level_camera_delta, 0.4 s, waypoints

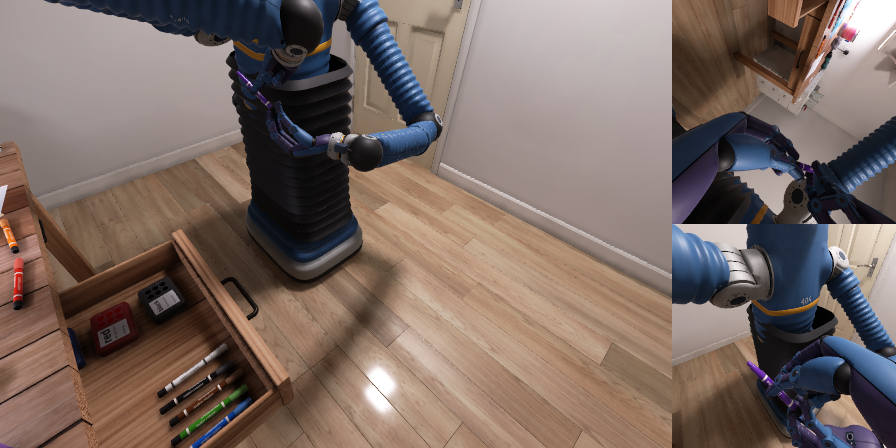R -182 268 744, -65 74 18, 30 4 95, 0, tips 17 36 144, 15 55 142, 6 36 73, -9 36 57. L -143 316 732, -65 -69 31, 72 -69 -2, 9, tips 15 -27 144, 23 -53 143, 6 -49 142, -10 -48 138. Camera 583, 0 68 73, 100 0 0

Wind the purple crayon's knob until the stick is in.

R500500500t500513499i501488496m501500498r500499500 L500500499515516493491t500495500i499505499m500500499r500503500
